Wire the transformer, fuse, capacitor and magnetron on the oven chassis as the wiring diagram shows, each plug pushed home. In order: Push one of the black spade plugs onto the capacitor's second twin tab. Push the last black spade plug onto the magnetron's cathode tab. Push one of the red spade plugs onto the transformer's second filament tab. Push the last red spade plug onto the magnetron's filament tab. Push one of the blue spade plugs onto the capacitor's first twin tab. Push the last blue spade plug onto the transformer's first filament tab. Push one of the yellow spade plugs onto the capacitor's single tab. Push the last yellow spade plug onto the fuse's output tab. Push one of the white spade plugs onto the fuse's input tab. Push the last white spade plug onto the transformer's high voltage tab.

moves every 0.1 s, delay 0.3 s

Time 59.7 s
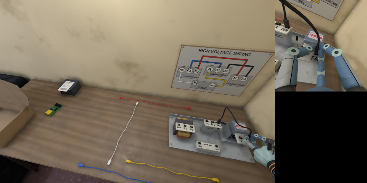C545 R644657321519536591595515474012t500476645i511495647m504498642e617549266 E503544

R502504500
R501503500
R501502500499500500500
R500501500
hold
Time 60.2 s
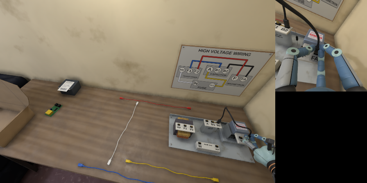C545 R644657321519536591595515474012t500476645i511495647m504498642e616548266 E503544

hold
Rt500521489i461489467m523486475
Rt500485499i495508499m489506504
Rt500477498i496509500
Rt500476498m491505504
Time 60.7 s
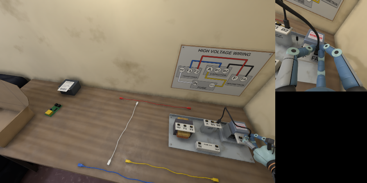C545 R643657321519537591595515474011t500476645i511495647m504498642e616548266 E503544

Rt500493500m489503504
Rt500508501m487501505
Rt500513502m485500505
Rt500509501m487497504
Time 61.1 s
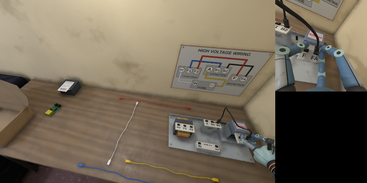C545 R643657321519537591595515474027t500453643i509504648m496505645e616548266 E503544

Rt500505501m491493502
Rt500502500m495490500
Rm499487498
Rm503485495
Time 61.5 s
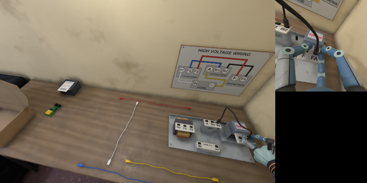C545 R644657321520537591595515474021t500466645i507504647m489507649e616548266 E503544

R498501501m505484493
R499500501m506484491
R499499500m506487491
R497497500499498496500m505491493
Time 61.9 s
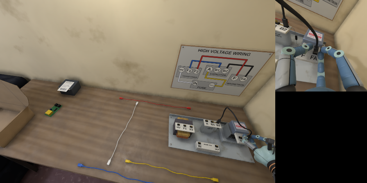C545 R644657321520537591595515473018t500467645i507504647m492504648e616548266 E503544

R496496499498496492500m501497498
R496495499498495491500m496505505
R497495499498495491500m494511507
R497497500m494514507
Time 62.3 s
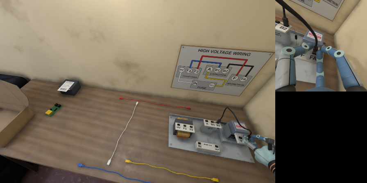C545 R644656321519537591596510475015t500467645i508505647m497497641e616548265 E503544

R497499501t500499501m496508504
Rm500499499
Rt500498502m502495498
Rt500499501m502495498
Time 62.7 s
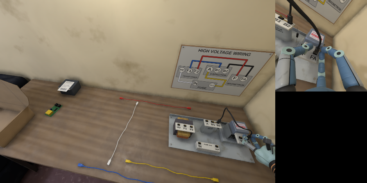C545 R643655320518537591598500480021t500467645i507504647m491509649e615546265 E503544

Rm502497499
Rt500505500i496498500m505496499
hold
Rt500505500
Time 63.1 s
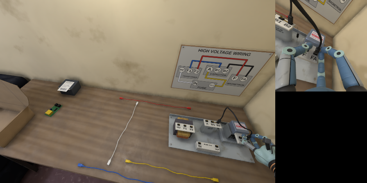C545 R643655321518537591598500480020t500465647i507504647m492505648e614546265 E503544

Rt500505500
R500500500t500505500
Rt500505500
Rt500505500
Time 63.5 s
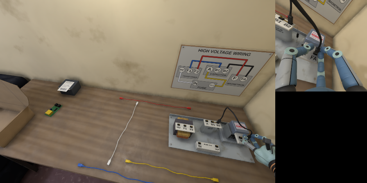C545 R643655321518537591598500480013t500471647i506503648m493504648e614546265 E503544

Rt500505500
Rt500508497i487493492m514492492
Rt500523488i469483473m532482473
Rt500535476i458477451m543476450
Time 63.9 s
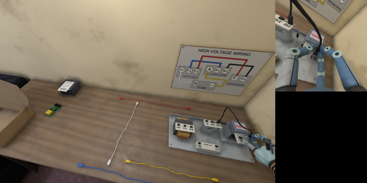C545 R643655320518537591598500480010t500476647i506503648m493504648e614546265 E503544

Rt500537473i457477444m544475443
Rt500537474i457477445m544475443
Rt500536475
hold
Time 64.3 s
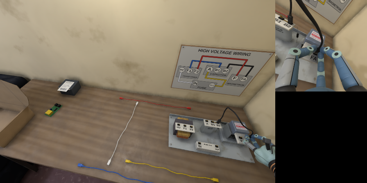C545 R643655321518537591598500480004t500480645i504501646m495502647e614546265 E503544

hold
hold
hold
R499499499
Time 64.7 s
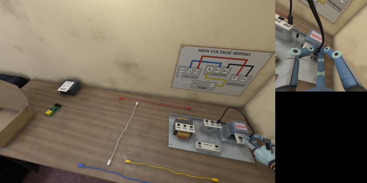C545 R643655321518537591598500480004t500480645i504501646m495502647e614546265 E503544

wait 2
R500500499
R500501500
R500502500
R500503501
R500505501
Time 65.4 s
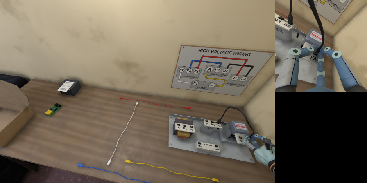C545 R643655321518537591598500480004t500480645i504501646m495502647e615546265 E503544

R500505501
R500506501
R500507501
hold
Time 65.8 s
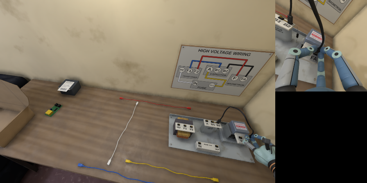C545 R643655321518537591598500480004t500480645i504501647m496502647e615547265 E503544

R500507501
R501507502
R501507502
R500507502
